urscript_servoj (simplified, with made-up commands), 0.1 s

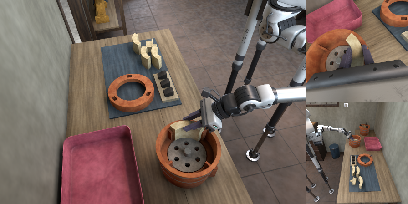R joints -74 94 93 118 84 35 6, 771 -15 166, 52 -57 -64, -74 -67 -1, 30. Torso joints 594. Base. Camera 1158 250 834, -43 -49 -76, -71 70 -5
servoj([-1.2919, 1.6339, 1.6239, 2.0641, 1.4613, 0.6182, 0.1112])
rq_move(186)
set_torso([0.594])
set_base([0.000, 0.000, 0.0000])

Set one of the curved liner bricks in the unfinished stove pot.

servoj([-1.2921, 1.6320, 1.6253, 2.0638, 1.4626, 0.6174, 0.1116])
rq_move(162)
set_base([0.000, 0.000, -0.0001])
